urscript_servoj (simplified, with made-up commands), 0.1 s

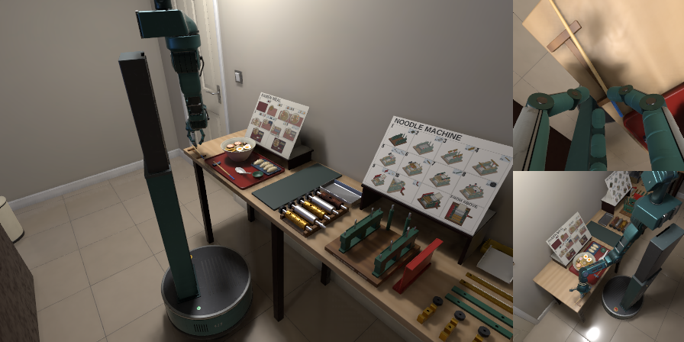R joints -79 21 71 32 -67 124, 113 463 82, 0 -1 -100, 63 -78 0, 28, tips 0 -23 152, 19 11 153, -19 11 153. Torso joints 833. Base. Camera -58 -1257 836, 27 82 -50, 94 -33 -5
servoj([-1.3834, 0.3618, 1.2383, 0.5608, -1.1723, 2.1644])
rq_move(207)
set_thumb([0.000, -0.023, 0.152])
set_index([0.019, 0.011, 0.153])
set_middle([-0.019, 0.011, 0.153])
set_torso([0.833])
set_base([0.000, 0.000, 0.0000])

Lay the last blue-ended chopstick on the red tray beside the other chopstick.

servoj([-1.3818, 0.3615, 1.2133, 0.5686, -1.1491, 2.1466])
set_middle([-0.019, 0.011, 0.152])
